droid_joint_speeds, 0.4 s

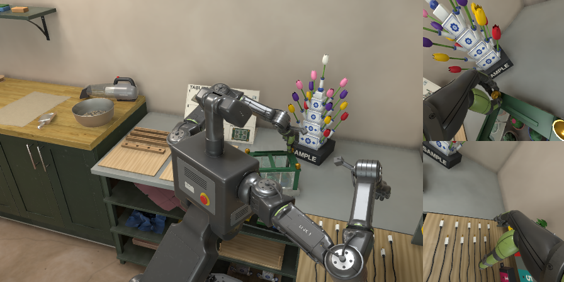R joints 90 105 -62 127 -88 79 -156, 333 -419 254, 0 0 -100, 100 0 0, 96, tips 15 -12 123, 21 106 124, 4 106 125, -13 107 122, -28 104 102. L joints 107 19 -105 98 67 -78 93, 535 34 164, 1 0 -100, -98 -18 -1, 13, tips 20 -33 124, 25 -63 126, 6 -59 123, -10 -43 56, -22 -42 51. Torso joints 366. Base. Camera -652 -739 1065, 57 63 -53, 74 -67 -1

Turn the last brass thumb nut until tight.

[0.00, 0.01, -0.01, 0.00, 0.00, -0.01, 0.00, 0.00, 0.000, 0.000, 0.000, 0.000, 0.000, 0.000, 0.000, 0.000, 0.000, 0.000, 0.000, 0.000, 0.000, 0.000, 0.000, 0.01, 0.10, -0.02, 0.06, -0.01, 0.23, -0.29, 1.00, -0.004, -0.008, -0.005, -0.001, 0.003, -0.001, 0.001, 0.004, -0.002, 0.000, 0.000, 0.000, 0.000, 0.000, 0.000, 0.003, 0.000, 0.000, 0.000]
